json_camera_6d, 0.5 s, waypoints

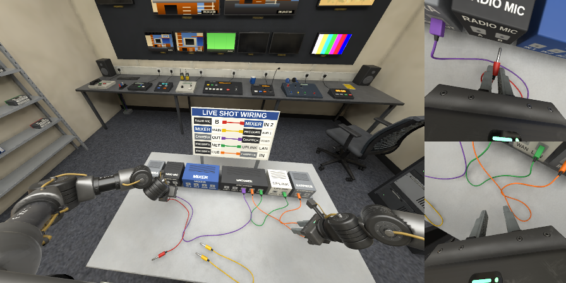R 362 363 598, -23 48 85, 82 -38 43, 35. L -227 286 777, 4 44 90, 100 6 -8, 13. Base. Camera 800, 0 -74 -67
{"right": {"position": [0.362, 0.363, 0.598], "rotation": [-0.528, -0.793, 0.304, 0.818, -0.379, 0.433], "gripper": 0.035}, "left": {"position": [-0.227, 0.286, 0.777], "rotation": [0.090, -0.898, 0.431, 0.995, 0.063, -0.077], "gripper": 0.013}, "base": [0.000, 0.000, 0.000]}

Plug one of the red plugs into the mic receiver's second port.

{"right": {"position": [0.361, 0.363, 0.598], "rotation": [-0.528, -0.793, 0.303, 0.818, -0.380, 0.432], "gripper": 0.035}, "left": {"position": [-0.225, 0.277, 0.793], "rotation": [0.090, -0.892, 0.442, 0.995, 0.061, -0.078], "gripper": 0.000}, "base": [0.000, 0.000, 0.000]}
